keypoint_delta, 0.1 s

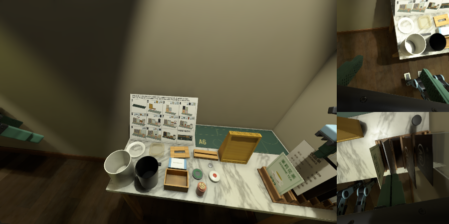R 535 375 239, 0 100 0, 100 0 -6, 0. L -388 238 224, 19 91 37, 89 0 -45, 110. Base. Camera 631, 0 62 79, 100 0 0

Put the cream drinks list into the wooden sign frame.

R489461531506500497497500503 L500500500 B500500500
